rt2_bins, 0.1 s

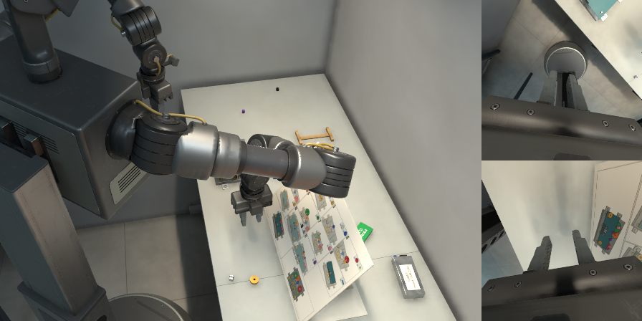R 330 -335 74, 0 0 -100, 75 -66 0, 37. L 372 5 314, 0 0 -100, -34 -94 0, 19. Base. Camera -451 -736 1231, 61 34 -72, 50 -87 1

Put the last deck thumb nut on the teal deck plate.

0 115 119 126 128 128 163 170 128 128 128 128 128 128 212 128 128 128
